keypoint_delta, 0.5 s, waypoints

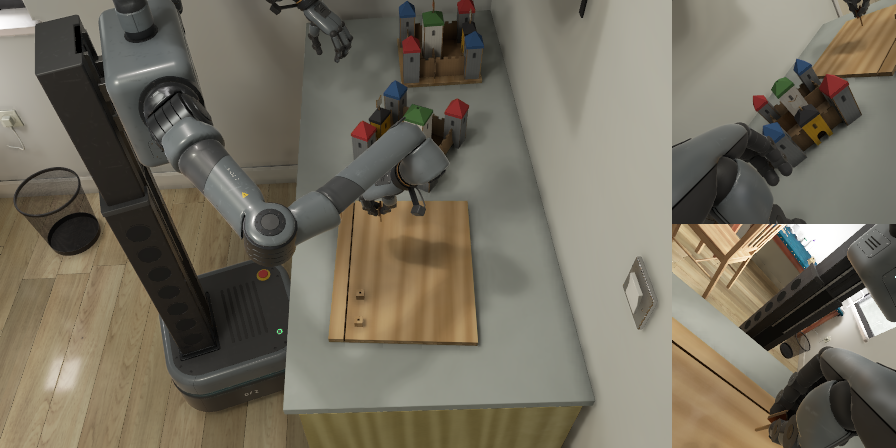R 8 1091 937, 5 97 22, -98 0 22, 0, tips 17 38 123, 24 55 124, 6 55 124, -13 42 58. L -106 1040 1467, 1 100 0, -86 0 51, 45, tips 17 -16 123, 26 -78 124, 6 -78 124, -15 -78 121. Base. Camera 1232, -6 77 64, 100 8 0

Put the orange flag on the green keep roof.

R558445682505499494516499498t501506498i500497499m500498499r500500500 L500500500496500502504500498t500500500i500500500m500500500r500499500 B500500500
